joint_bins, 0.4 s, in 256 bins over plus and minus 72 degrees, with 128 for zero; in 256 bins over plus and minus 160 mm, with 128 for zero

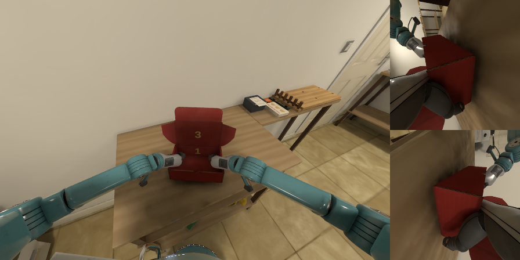R joints 40 36 -67 106 20 -41 -31, 499 -83 40, 72 -11 -68, 7 99 -10, 31, tips 15 19 124, 21 65 125, 4 66 126. L joints 29 42 -55 110 19 -37 -38, 496 138 45, 77 14 -62, -11 99 9, 17, tips 15 -31 123, 21 -62 125, 5 -63 125. Torso joints 381. Base. Camera 127 7 582, 72 6 -69, 8 -100 0

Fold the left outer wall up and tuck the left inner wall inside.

137 133 132 145 142 110 131 91 128 126 128 128 133 128 128 132 128 135 137 134 151 144 105 136 54 128 130 128 128 125 128 128 126 128 128 128 128 128
